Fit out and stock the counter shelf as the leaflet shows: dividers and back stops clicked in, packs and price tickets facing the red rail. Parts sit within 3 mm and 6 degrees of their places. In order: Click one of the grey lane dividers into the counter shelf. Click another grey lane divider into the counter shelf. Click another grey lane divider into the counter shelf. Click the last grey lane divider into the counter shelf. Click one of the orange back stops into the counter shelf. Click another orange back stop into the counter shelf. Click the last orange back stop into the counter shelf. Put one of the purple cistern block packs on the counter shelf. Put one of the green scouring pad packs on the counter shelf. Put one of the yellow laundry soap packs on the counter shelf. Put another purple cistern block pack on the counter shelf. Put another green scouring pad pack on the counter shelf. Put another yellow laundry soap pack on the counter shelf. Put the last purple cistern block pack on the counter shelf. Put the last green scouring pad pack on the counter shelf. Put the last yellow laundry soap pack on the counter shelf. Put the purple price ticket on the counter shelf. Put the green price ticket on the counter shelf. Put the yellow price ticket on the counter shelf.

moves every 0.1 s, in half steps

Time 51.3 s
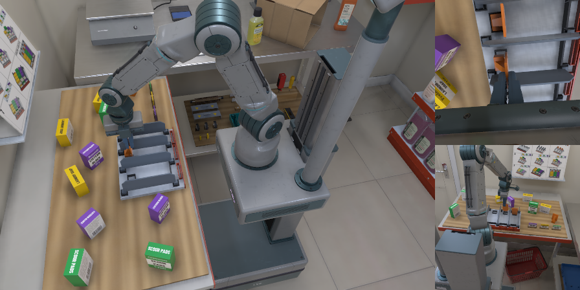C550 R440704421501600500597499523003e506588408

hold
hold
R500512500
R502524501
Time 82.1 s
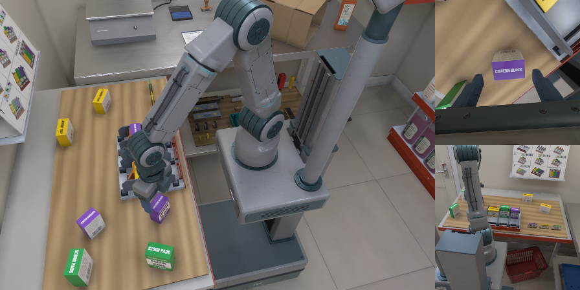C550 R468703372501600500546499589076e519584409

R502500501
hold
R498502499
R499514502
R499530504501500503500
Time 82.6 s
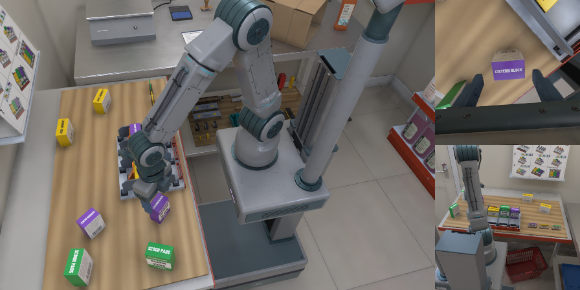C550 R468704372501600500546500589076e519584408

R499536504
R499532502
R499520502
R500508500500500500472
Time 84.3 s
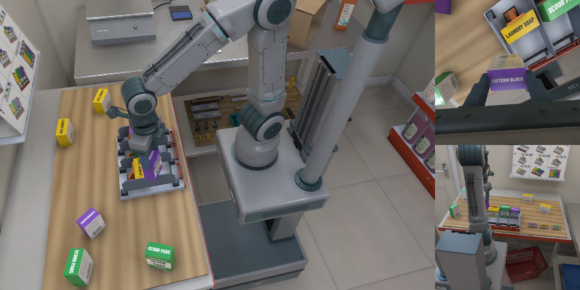C550 R463681395500600500520500598055e534579424

R473458618502470501500
R470470621502468501500
R471484626502470501500
R471500626502470501500
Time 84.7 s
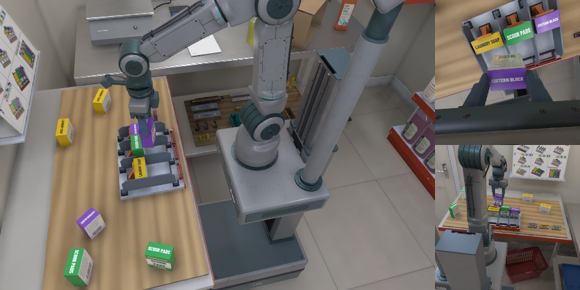C550 R457674420500600500498500600055e536579428

R470516621502472501500
R475542604503476499500
R480560582502480501500
R488560549502484501500
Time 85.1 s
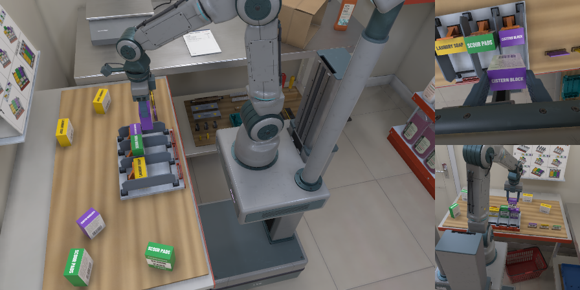C550 R452682442500600500481500598055e527580428

R496548522502490501500
R500526504
R500510500
hold
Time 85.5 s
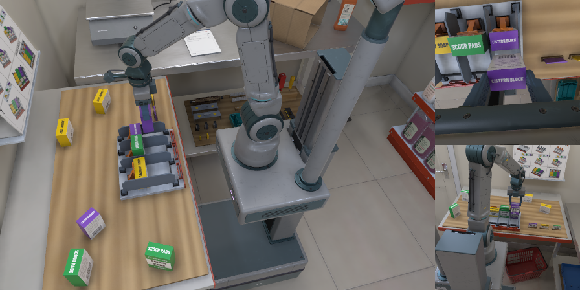C550 R451688444500600501476499597055e523581427

hold
R498512495498500499500
R496530492
R496552494
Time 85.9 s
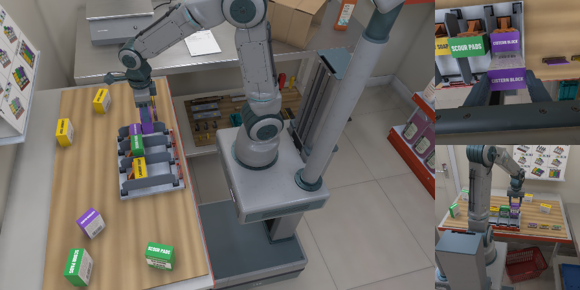C550 R451691444500600500476500597055e520581427

R496566499
R497566501
R496558500
R496542499
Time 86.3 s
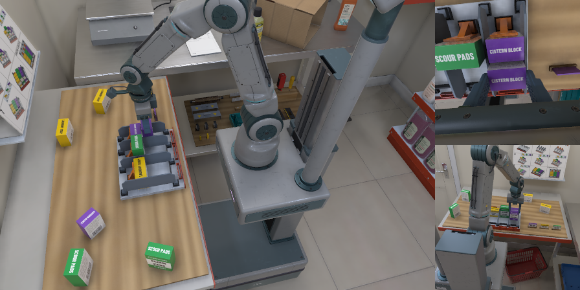C550 R450704443501600500476500597055e511584426

R496528499
hold
hold
R500502500
hold
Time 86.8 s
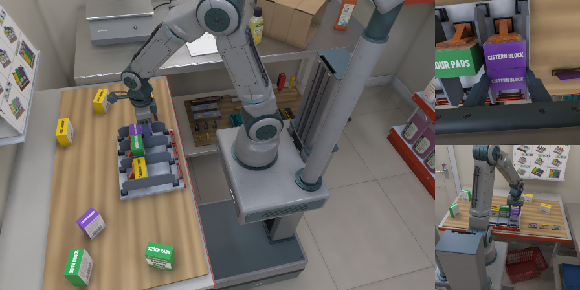C550 R450707443500600500476500597055e508586426

R500502500500500500511
hold
R500500500
hold
R500496500
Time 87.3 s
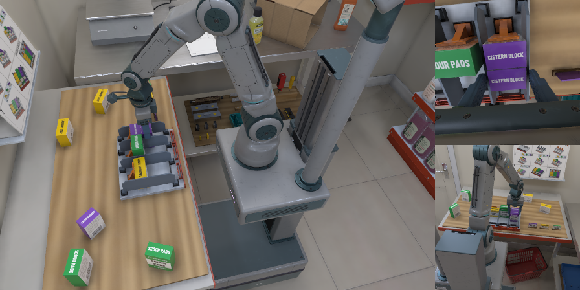C550 R450708443500600500476500597066e508586426

R500478500
R501456492500504500500
R508442460500518500500
R515442425500534500522
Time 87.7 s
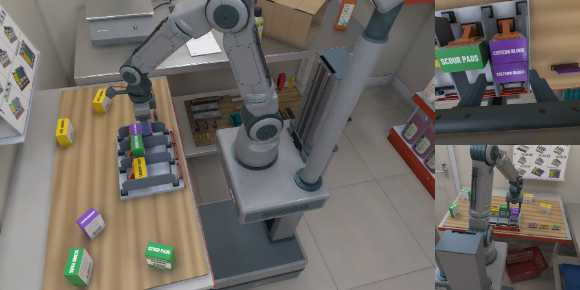C550 R450700440500600500481500598066e514583425

R522454395500548500500
R526470384500556500500
R527484380498562499500
R525490379498564499500
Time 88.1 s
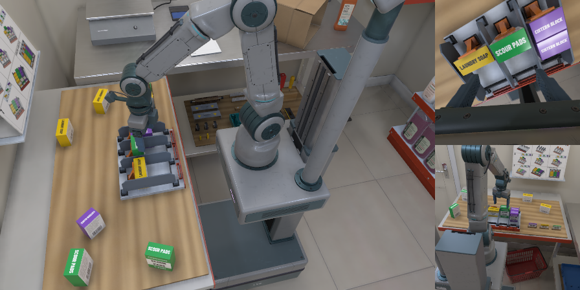C550 R455693418500600500519500598088e525581422

R524494383499566497500
R526494384499566497500
R525496386498566499500
R525498386500566500500
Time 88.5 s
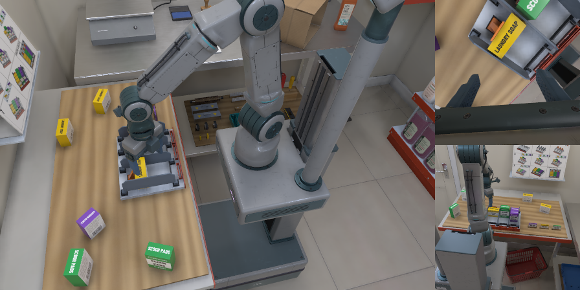C550 R460692394501600501562499579088e526581418

R525500386500568500500
R524500383498568499500
R526502384498566499500
R526504384498564499500e495514445
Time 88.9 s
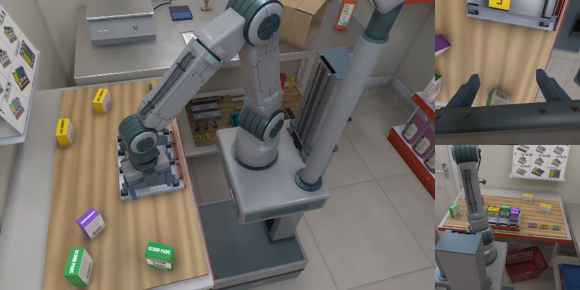C550 R466692370501600501591499541088e524582410

R527508382500564500500
R527510380500562500500
R525516386500556500500
R522524395497548501500
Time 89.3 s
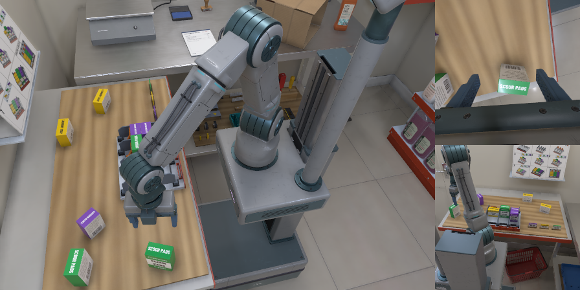C550 R471694345501600501600499499088e523587396

R517530425497534501500
R510532457498520499500
R504520484498510499500
R501508496
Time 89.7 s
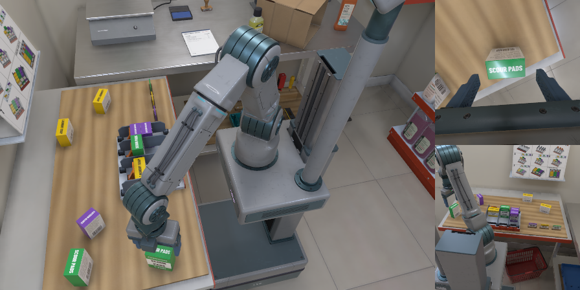C550 R473700334501600500598499481088e522591387

hold
hold
R496516505502500501500
R497532508
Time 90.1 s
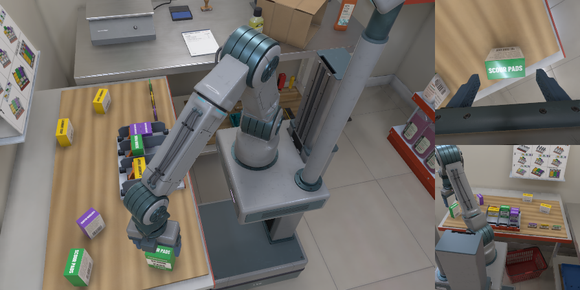C550 R473701335501600500598499481088e522591387

R497540508
R499536504
R499522502
R500508500500500500472
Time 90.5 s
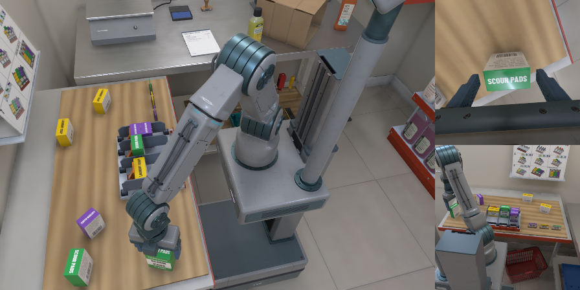C550 R473708335501600501598500481088e520593384

hold
hold
hold
R500496500
R500482504500496500493
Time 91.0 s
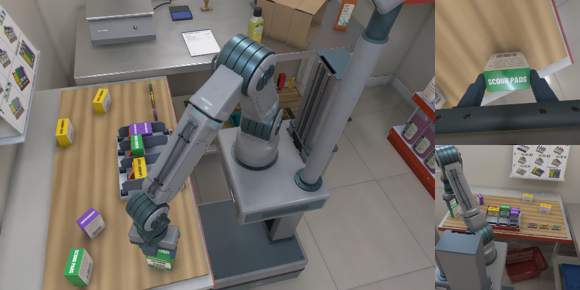C550 R473708335501600501598500481065e520593384

R498462512500488500500
R492446538500474500504
R487436565500460500500
R483438587500448500500
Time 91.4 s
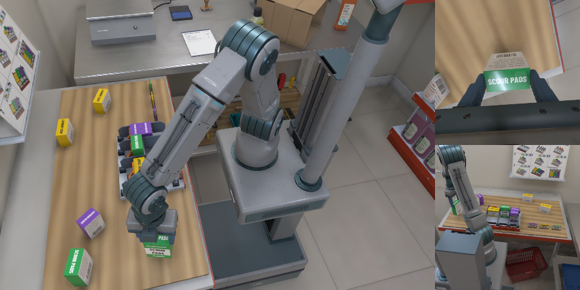C550 R472698342500600501600500498065e522588393

R482444596500442500500
R481454597500440500500
R480458599500438500500
R482462600502436501500
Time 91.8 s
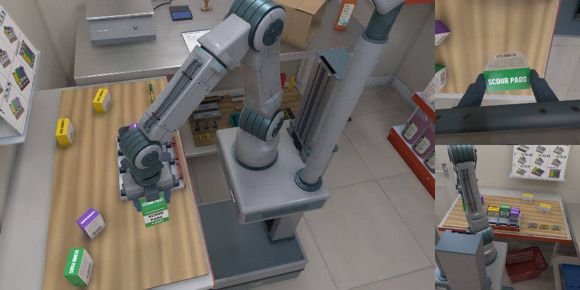C550 R468688362500600500591500540065e526582409

R482464600502434501500
R481468597502434501500
R480472599501434498500
R480474599501434498500
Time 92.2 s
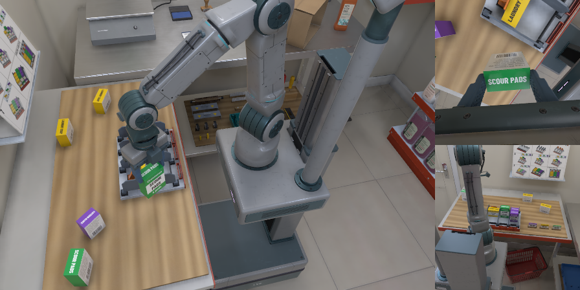C550 R464681383500600500563500578065e531580420

R480476601502436501500
R479478603502436501500
R480482606502436501500
R479490609500438500500
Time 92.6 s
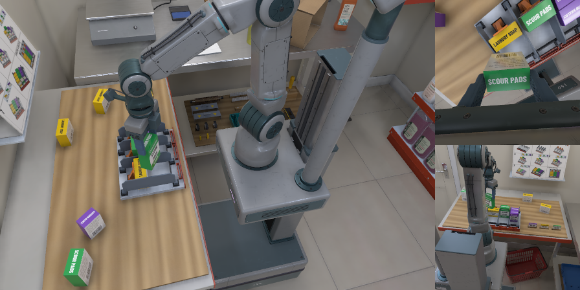C550 R460676404500600500522500598065e535579426

R479498609502440501500
R480516601502446501500
R483534586502452501500
R489544552502470501500
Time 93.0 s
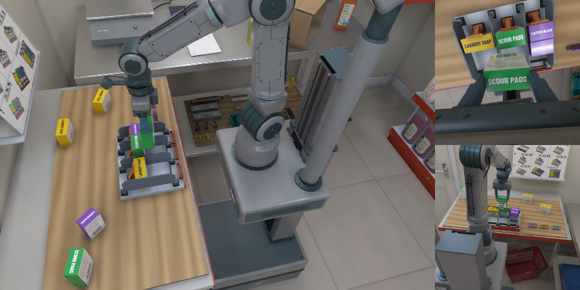C550 R456679425500600500483500599065e533579427

R497540520502486501500
R499524502
R500508500500498500500
hold
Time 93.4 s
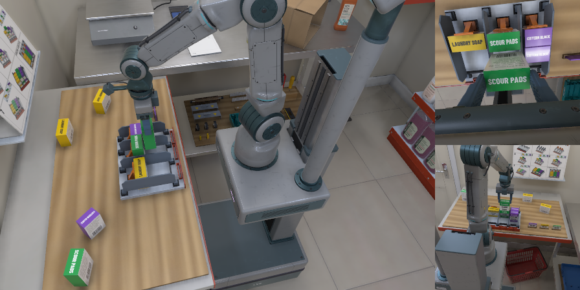C550 R455685427500600501476499597065e530580426

hold
R500514496
R498532493
R498554495
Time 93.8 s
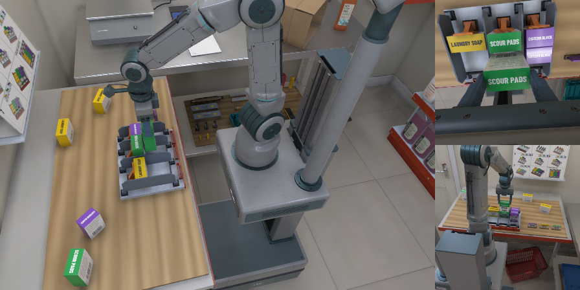C550 R455688427500600500476500597065e528580425

R497566497
R496566499
R496556500
R496542500
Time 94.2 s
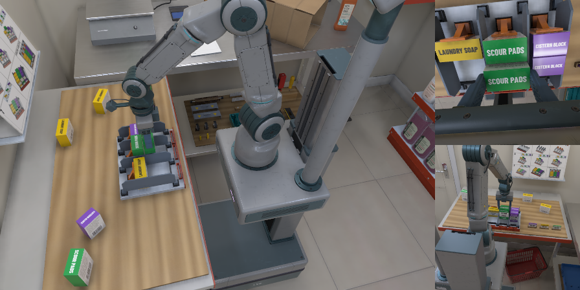C550 R454701426500600500476500597065e518582421

R496528500e477508483
hold
R501504498
hold
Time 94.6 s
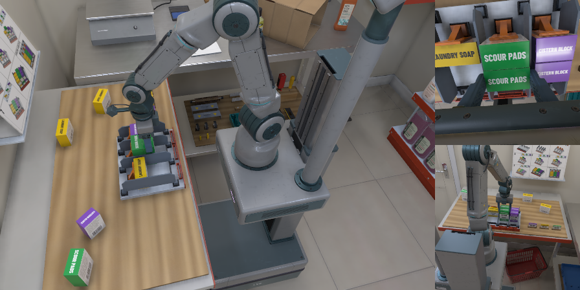C550 R454704426500600501476500597065e515584418

hold
R500500500500500500513
hold
hold
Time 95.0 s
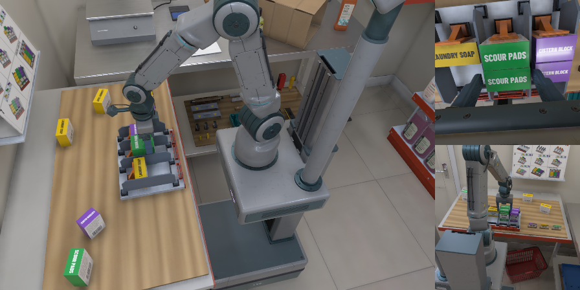C550 R454705426500600501476499597078e516584418

hold
R500488500
R500468500
R491448514500492500500
